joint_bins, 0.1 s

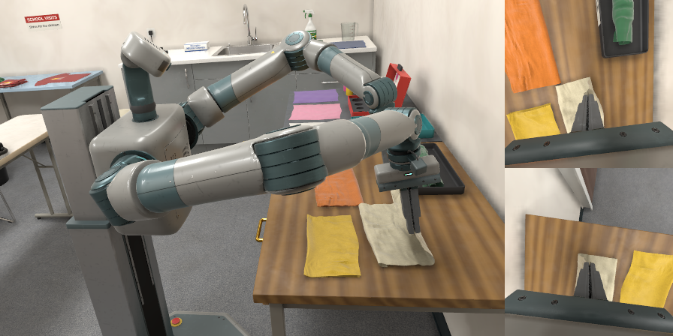R joints 112 24 -111 85 -77 76 -34, 713 -125 930, 17 0 -99, -99 -2 -17, 2. L joints 118 21 -121 87 110 -68 -32, 705 119 931, 18 0 -98, 98 1 18, 2. Torso joints 573. Base. Camera 500 -989 1497, -16 89 -42, 99 13 -9

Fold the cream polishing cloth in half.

127 128 128 130 128 128 128 9 127 129 128 131 128 128 131 0 128 128 128 128
